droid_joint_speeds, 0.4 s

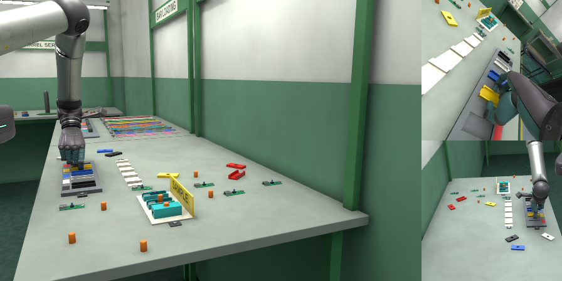R joints -57 71 41 83 125 -84 3, 177 411 8, 1 0 -100, 42 -91 0, 14, tips 18 27 107, 18 66 108, 6 45 62, -10 43 56, -22 41 51. Torso joints 745. Base. Camera 644 -627 302, -5 98 -19, 100 5 -1

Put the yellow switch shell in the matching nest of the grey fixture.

[0.10, -0.15, 0.04, 0.08, -0.01, -0.07, -0.14, 0.72, -0.002, -0.023, 0.001, -0.003, 0.026, -0.002, 0.000, -0.004, 0.018, 0.001, -0.002, 0.008, 0.001, -0.004, 0.009, 0.000, 0.000, 0.000, 0.000]
